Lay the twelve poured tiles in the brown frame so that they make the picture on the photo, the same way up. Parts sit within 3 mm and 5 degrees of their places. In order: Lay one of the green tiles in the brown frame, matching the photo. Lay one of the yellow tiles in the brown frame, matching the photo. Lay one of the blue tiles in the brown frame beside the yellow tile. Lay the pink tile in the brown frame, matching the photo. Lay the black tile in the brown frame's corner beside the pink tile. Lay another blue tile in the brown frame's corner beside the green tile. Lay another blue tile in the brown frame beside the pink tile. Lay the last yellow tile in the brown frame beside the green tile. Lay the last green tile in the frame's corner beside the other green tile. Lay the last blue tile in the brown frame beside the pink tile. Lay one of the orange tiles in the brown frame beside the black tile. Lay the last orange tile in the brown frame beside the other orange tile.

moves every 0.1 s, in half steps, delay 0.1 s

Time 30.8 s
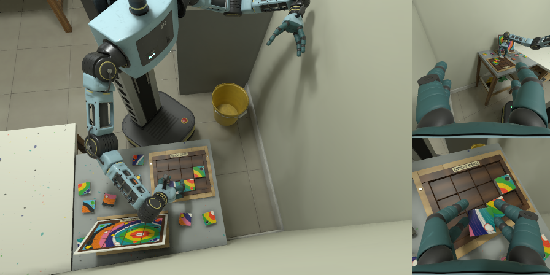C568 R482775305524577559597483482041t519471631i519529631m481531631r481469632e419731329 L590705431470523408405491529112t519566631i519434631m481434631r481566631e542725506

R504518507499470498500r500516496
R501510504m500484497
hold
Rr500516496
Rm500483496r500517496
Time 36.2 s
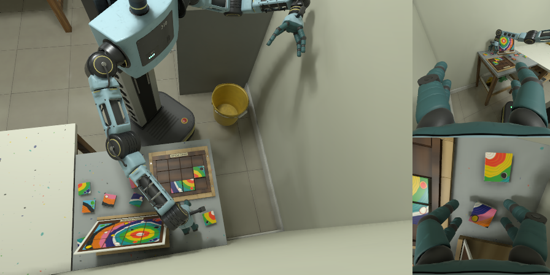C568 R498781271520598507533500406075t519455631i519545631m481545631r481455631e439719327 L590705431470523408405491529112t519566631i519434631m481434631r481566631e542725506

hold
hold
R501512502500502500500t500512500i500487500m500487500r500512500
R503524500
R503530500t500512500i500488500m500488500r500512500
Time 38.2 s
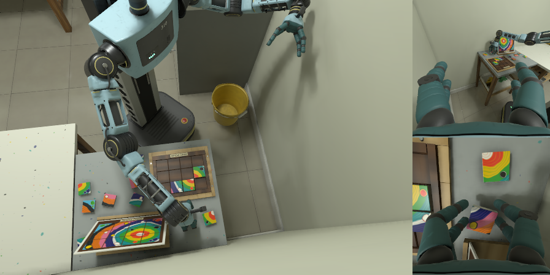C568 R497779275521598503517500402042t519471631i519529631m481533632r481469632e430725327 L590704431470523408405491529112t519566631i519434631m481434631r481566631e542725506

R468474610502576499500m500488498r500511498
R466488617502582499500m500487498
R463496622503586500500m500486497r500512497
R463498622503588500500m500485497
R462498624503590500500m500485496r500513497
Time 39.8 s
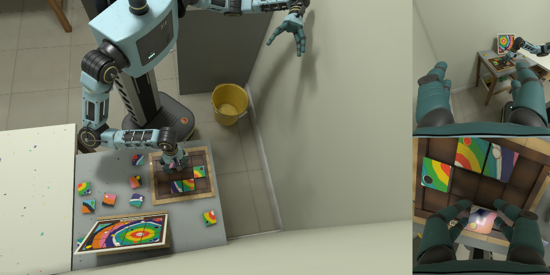C568 R481780326510598482411500455042t519471631i519529631m481532631r481468631e402745346 L590705431470523408405491529112t519566631i519434631m481434631r481566631e542725506

R496510501497500500500m500480495
R494520500496498501500r500521495
R494524500m500479495
R497522500r500521495
R497516500m500478495r500522495
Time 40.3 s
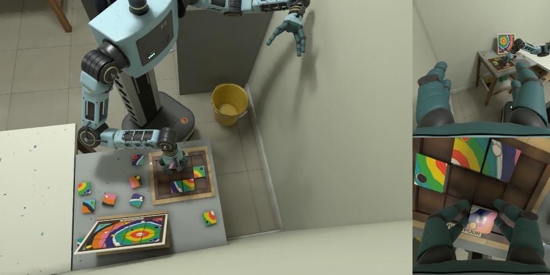C568 R481784326509598480411499454042t519471631i519529631m481532631r481468631e401745347 L590705431470523408405491529112t519566631i519434631m481434631r481566631e542725506

R498508501r500522494
Rm500477494r500523494
hold
Rm500476494r500523494
Rt500493500i500507500m500482496r500517496
Rt500483500i500517500m500493499r500506499
Rm500496499r500504499
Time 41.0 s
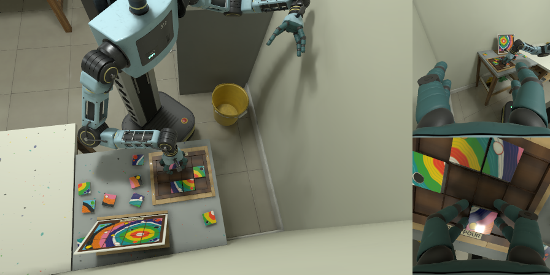C568 R481785326510598480411499454048t519468631i519532631m481532631r481468631e401746347 L590705431470523408405491529112t519566631i519434631m481434631r481566631e542725506

Rm500498500r500501500
Rm500501500r500499500
Rm500503500r500497500
Rm500505500r500495500
Rm500507500r500493500
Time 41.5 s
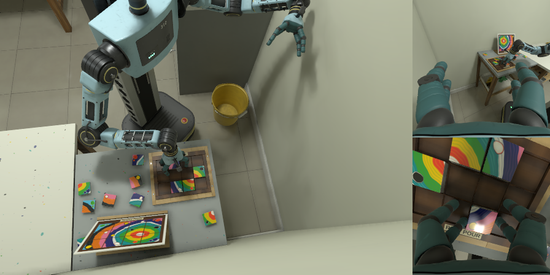C568 R481785326509598480411499454075t519455631i519545631m481534631r481466631e401746347 L590705431470523408405491529112t519566631i519434631m481434631r481566631e542725506

R497498500m500509500r500492500
Rm500508500r500492500
Rr500494500
hold
hold
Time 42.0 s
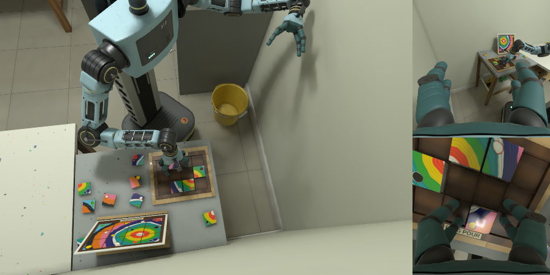C568 R481785326509598480411499454075t519454631i519546631m481544631r481457631e401746347 L590705431470523408405491529112t519566631i519434631m481434631r481566631e542725506

Rm500501500
hold
R498494501
R498488501
R498476501
R496466498500502500500
R478456490496504498500
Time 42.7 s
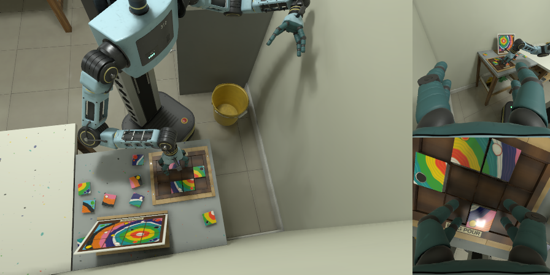C568 R481783326509598480411499454075t519454631i519546631m481545631r481455631e401746347 L590705431470523408405491529112t519566631i519434631m481434631r481566631e542725506

R455454476493508498500
R423466461490514495500e426468498
R396480447486520493500
R375492436483524493500
R362496429481526493500
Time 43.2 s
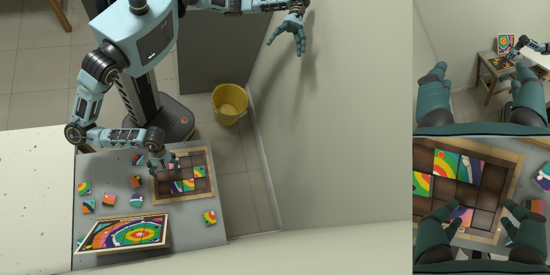C568 R467775319511596473407500462075t519454631i519546631m481545631r481455631e391741347 L590705431470523408405491529112t519566631i519434631m481434631r481566631e542725506

R356498426479528494500
R353498426478530496500
R353498426476530497500e430480596
R352498425476530500500e444482591
R352498425476530500500e459484584
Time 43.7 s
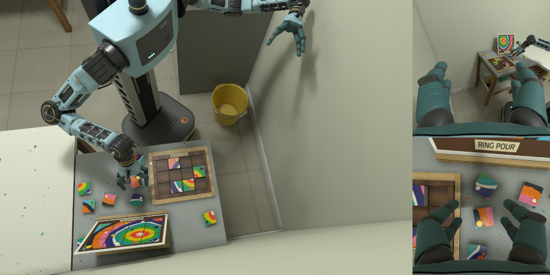C568 R435775301508590456401501484075t519454631i519546631m481545631r481455631e367733367 L590704431470523408405491529112t519566631i519434631m481434631r481566631e542725506

R352498425476530500500e481504585
R352500427476530500500e499518578
R355502430477530501500e504518563
R368510437479526503500e504512541
R387520447481524503500e504508526
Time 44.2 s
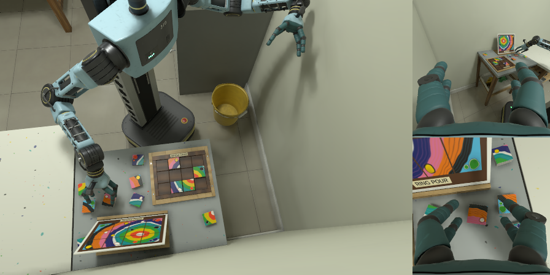C568 R404774285498581442400500504075t519454631i519546631m481545631r481455631e364734382 L590704431470523408405491529112t519566631i519434631m481434631r481566631e542725506

R415530460486518502500
R439534473490514501500
R466526485
hold
hold
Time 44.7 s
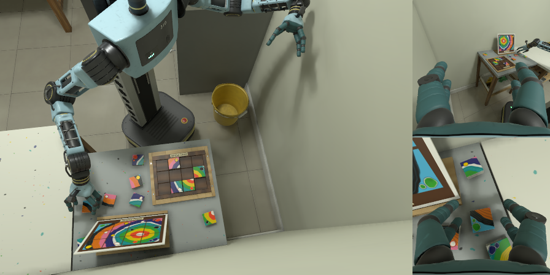C568 R392779279492577437401500513075t519454631i519546631m481545631r481455631e366736384 L590704431470523408405491529112t519566631i519434631m481434631r481566631e543725506

hold
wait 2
R499512498t500506500i500494500m500495500r500506500
R499524498498502501500t500512500i500488500m500489500r500512500
R499530498t500512500i500488500m500489500r500512500
R498528501t500511500i500488500m500489500r500512500
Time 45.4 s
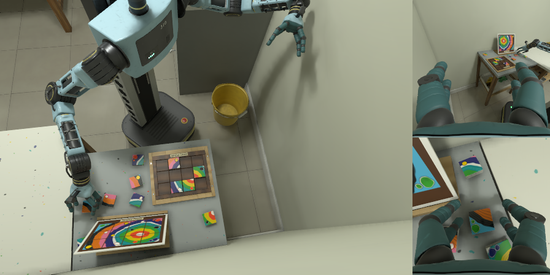C568 R392781279491577437401500514066t519460631i519541631m481541631r481459631e366737384 L590704431470523408405491529112t519566631i519434631m481434631r481566631e543725506

R500520500t500504499i500494499m500494499r500506499
R498516501t500515497i500478495m500478495r500522495
Rt500524492i500464486m500463486r500536486
Rt500523492i500466486m500462485r500538485
Rt500491503i500513504m500497501r500501501
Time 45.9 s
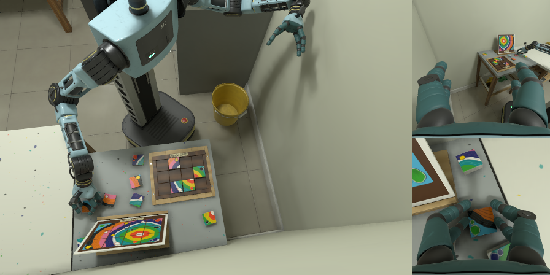C568 R392785279491576436401500514020t519480628i519516627m481531631r481470631e368739384 L590705431470523408405491529112t519566631i519434631m481434631r481566631e543725506

R497506500i500525509r500501501
hold
R497502500m500495500
R497488500r500504500e492490497
R501472502502498499500t500499500m500494499r500505500
